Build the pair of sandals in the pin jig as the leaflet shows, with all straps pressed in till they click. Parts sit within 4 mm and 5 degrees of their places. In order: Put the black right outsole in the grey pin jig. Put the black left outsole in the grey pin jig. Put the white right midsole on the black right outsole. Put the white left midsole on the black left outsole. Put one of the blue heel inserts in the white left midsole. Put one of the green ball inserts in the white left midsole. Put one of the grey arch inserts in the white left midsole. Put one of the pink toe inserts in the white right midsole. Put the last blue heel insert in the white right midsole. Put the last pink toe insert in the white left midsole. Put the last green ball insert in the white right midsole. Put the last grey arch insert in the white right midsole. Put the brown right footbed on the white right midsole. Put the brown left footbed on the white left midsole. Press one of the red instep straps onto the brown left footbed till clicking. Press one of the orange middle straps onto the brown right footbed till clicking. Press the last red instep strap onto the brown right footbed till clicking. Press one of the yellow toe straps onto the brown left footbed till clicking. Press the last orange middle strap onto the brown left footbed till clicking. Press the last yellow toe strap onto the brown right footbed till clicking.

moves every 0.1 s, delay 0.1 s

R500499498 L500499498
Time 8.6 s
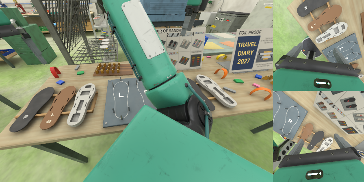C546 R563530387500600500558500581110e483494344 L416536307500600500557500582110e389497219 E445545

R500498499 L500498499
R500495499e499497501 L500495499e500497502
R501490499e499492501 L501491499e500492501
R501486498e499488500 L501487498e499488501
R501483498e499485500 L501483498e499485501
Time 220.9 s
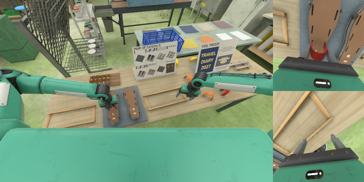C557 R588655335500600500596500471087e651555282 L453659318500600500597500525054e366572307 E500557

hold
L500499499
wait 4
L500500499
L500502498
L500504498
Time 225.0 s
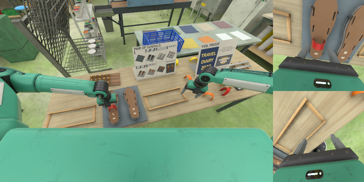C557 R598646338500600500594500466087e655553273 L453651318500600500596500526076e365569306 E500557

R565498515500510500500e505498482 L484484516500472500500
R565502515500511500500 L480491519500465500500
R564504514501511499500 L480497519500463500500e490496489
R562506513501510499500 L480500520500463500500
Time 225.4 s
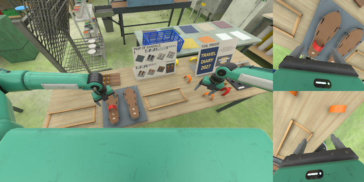C557 R625645344499600500588500452087e657553264 L447643325500600500580500560098e359565301 E500557

R558511513500509499500 L480501520500463500500
R548517510500508499500 L480501520500463500500
R532522508501506499500 L480501520500463500500
R517522504 L480501520501464500500
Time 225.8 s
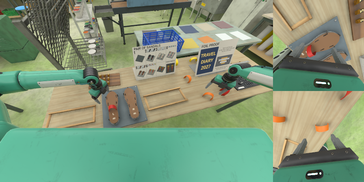C557 R649650350500600500580500440087e657555265 L439644333500600500537500593098e356565297 E500557

R506518501 L480501520501464500500
R500511499 L480501519500463500500e498499497
R498505498500500500500 L480501520500462500500
L481501520500464500500
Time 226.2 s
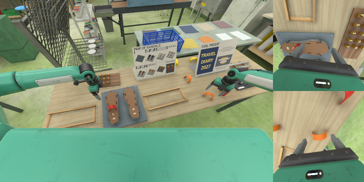C557 R654658351500600500579500439087e656557269 L431644342500600500484500599098e354566294 E500557

L480501519500464500500
L480501520500463501500
L480501520501463501500
L481501520501464500500e501499502
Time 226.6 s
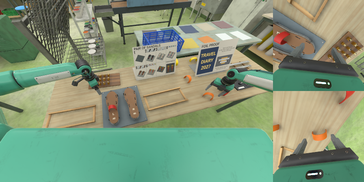C557 R654659351500600500579500438087e656557269 L423645351500600499435500576098e353567293 E500557

Re499498504 L480501520501463500500
L480503520500463500500
L481507519500465500500
L483511517500469500500
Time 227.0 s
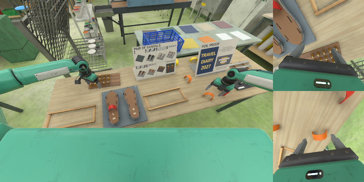C557 R654658351500600500579500438087e656557269 L415646360500600500405500532098e353566293 E500557

L486515513500474500500
L491517508500482500500
L495515504501491501500
L497510501501497501500
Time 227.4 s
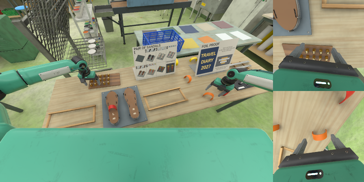C557 R654659350500600500579500438087e656557269 L409652366501600499400500494098e355570294 E500557

hold
hold
L500499499
L500500499
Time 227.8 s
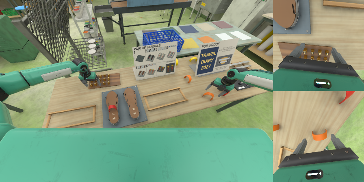C557 R654659350500600500579500438087e656557269 L408655366500600500400500491098e355571295 E500557

hold
hold
R499498499
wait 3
R500508497500501500500
R500517494
R500524495
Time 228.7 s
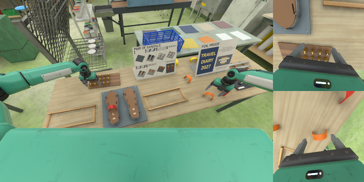C557 R654660350500600500579500438087e656557269 L408655366500600500400500491098e355571295 E500557

R500525498
R500520499
R500512498 L499500499
R499505499
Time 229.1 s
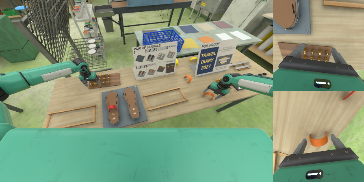C557 R654670349500600500578500438087e655560272 L408655366500600500400500491098e355571295 E500557

hold
hold
R500498499500500500471
hold
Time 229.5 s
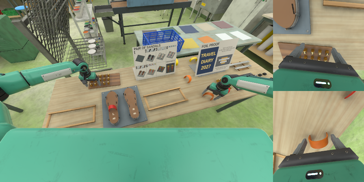C557 R654671349500600500578500438087e654561273 L408655366500600500400500491098e355571295 E500557

hold
hold
hold
hold
R498488499
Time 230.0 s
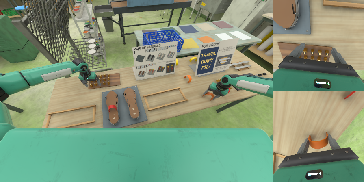C557 R654671349500600500578500438066e654561273 L408655366500600500400500491098e355571295 E500557

R495477499
R482468498500498500500
R466467497500495500500e504487492
R449472496500492500500e501488498
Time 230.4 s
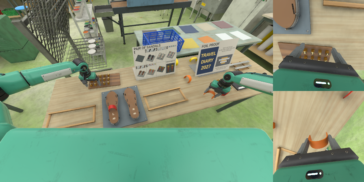C557 R649662349500600500580500439066e656558269 L408655366500600500400500491098e355571295 E500557

R439479496500490500500
R434487496499489500500
R433492495499489500500 L500500499
R432495495500489500500e491498526
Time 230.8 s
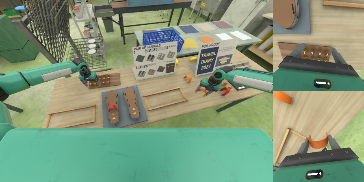C557 R624654348501600500587499452066e656555270 L408655366500600500400500491098e355571295 E500557

R431495495500489501500e487497530
R432496495500490501500e483498536
R433496495500490500500e480498539
R432496496500489500500e477499542
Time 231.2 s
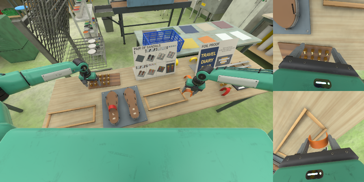C557 R595653346500600500594500465066e651554282 L408655366500600500400500491098e356571295 E500557

R433495496500489500500e474500542
R433496495500489501500e468501544
R434496495500489501500e463500545
R433495496500490501500
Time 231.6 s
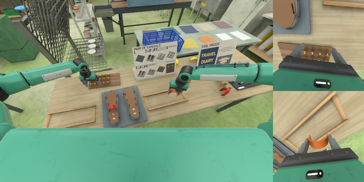C557 R567651344501600500598500481066e640554299 L408655366500600500400500491098e356571295 E500557

R433495495500490500500
R432496495500489500500e451504542
R432496495500489500500e448503539
R434495496500489501500e447504534
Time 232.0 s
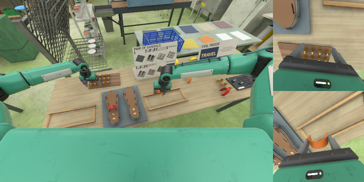C557 R539650343501600500600499497066e622555317 L409655366500600500400500491098e356571294 E500557

R434496495500489501500e443504531
R433497496500489501500
R434499495500490500500
R438503495500490500500
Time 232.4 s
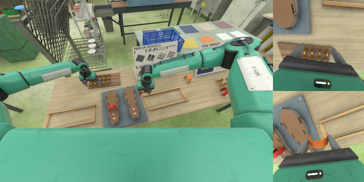C557 R511648341501600500599499512066e599556330 L409655366500600500400500491098e356571294 E500557

R444509495501491501500e444512513
R459515497501494501500
R475521498500496501500
R490521499500498501500
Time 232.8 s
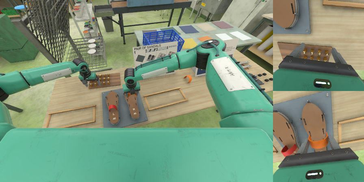C557 R489654340501600500597499523066e576561336 L409655366500600500400500491098e356571294 E500557

R499516499
R501508499
hold
R501499499
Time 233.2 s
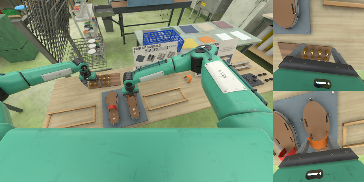C557 R487660340500600500597500524066e573566336 L409655366500600500400500491098e356571294 E500557

hold
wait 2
R502499499
R503499499
hold
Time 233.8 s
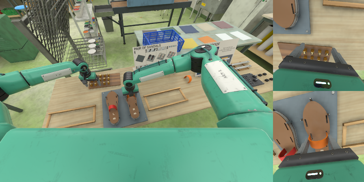C557 R488660340500600500597500524066e573566336 L409655366500600500400500491098e356571294 E500557

hold
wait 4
R501500499
R501502499
R501503499
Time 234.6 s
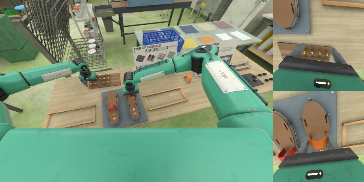C557 R488660340500600500597500524066e573566336 L409655366500600500400500491098e356571294 E500557

R501504499
R501504499
R501504499
R500504499
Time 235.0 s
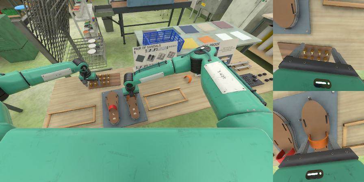C557 R488662340500600500597500524066e573567336 L409655366500600500400500491098e356571294 E500557

R500505499
R501505499
R501505499
R501505499
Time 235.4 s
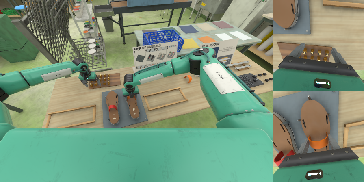C557 R488664340500600500597500525066e573569336 L409655366500600500400500491098e356571294 E500557

R501505499
R501504499
R501506499e496502500
R501509499
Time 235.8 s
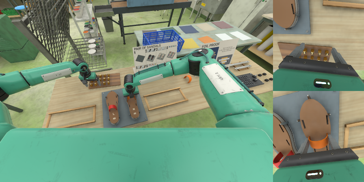C557 R488665340500600500597500524066e572570336 L409655366500600500400500491098e356571295 E500557

R501511499
R501513499
R501515500
R501500500
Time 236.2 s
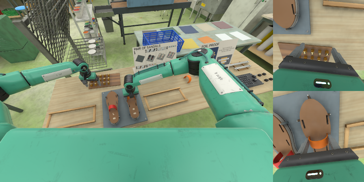C557 R488666341500600500597500525066e571570337 L409655367500600500400500491098e356571296 E500557

hold
hold
hold
hold
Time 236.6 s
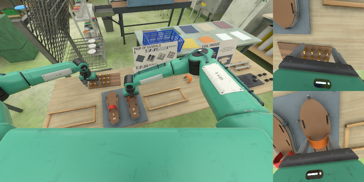C557 R488666340500600500597500524066e572570336 L409655366500600500400500491098e356571295 E500557

hold
R501500499500499500511
hold
hold
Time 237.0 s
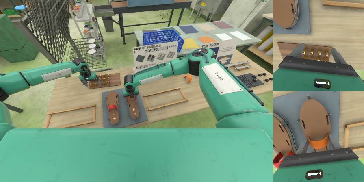C557 R488666340500600500597500525077e572570336 L409655366500600500400500491098e356571295 E500557

hold
R501496499 L501496499
R501486499 L500488499
R501475498 L497476500500499500500
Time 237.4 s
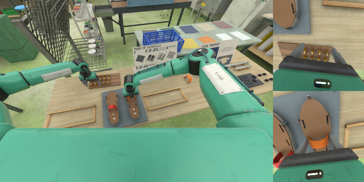C557 R488665340500600500597500525077e572570336 L409654366500600500400500491098e356571294 E500557

R501465497500499500500e504479502 L488462502500497500500
R503462494500495500497e505474502 L478453505500495500500
R506466485500485500500e509477500 L466449508500492500500
R511474476500476500500e511483499 L458451509500490500500
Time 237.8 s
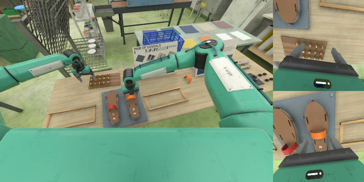C557 R489651338500600500595500531074e574561336 L402638368500600500401500486098e353565291 E500557

R514482471500470500500e510485499 L456453511500489501500
R515489467500466500500 L456458510500489501500
R514489468500466500500 L458460511500490500500
R514492469500467500500 L461467509500490500500
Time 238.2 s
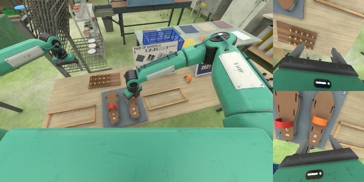C557 R494643326500600501572500569074e580554336 L383619373500600501405500470098e349558286 E500557

R513500473500472500500 L468480508500492500500e500492500
R510508479500479500500 L475493506500494501500
R506512487500488499500 L486503503
R503512494499495499500 L495508501500498501500
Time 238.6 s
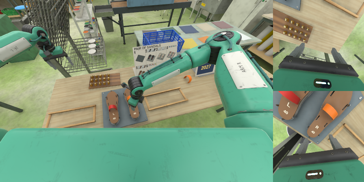C557 R499645316500600501542499591074e582553336 L370613376500600500408500460098e349556285 E500557

R501508498 L499506500
L500502499500500500500
hold
hold
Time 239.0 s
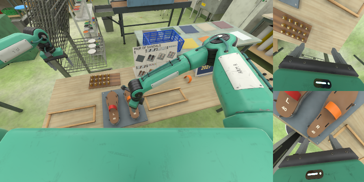C557 R499648315501600500540500592074e581555336 L369615376500600500409500460098e349556285 E500557

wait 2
L502498499
L503497499
L503497499
hold
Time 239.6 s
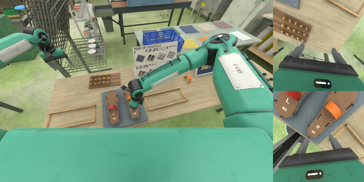C557 R499648315501600500540500592074e581555336 L369615376500600500409500460098e349556285 E500557

hold
hold
B501499499
B504496497
B508491495
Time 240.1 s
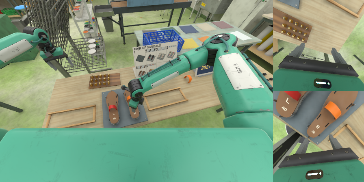C557 R499648315501600500540500592074e581555336 L369615376500600500409500460098e349556285 E500557

B512486492
B516481489
B520476486
B524471484
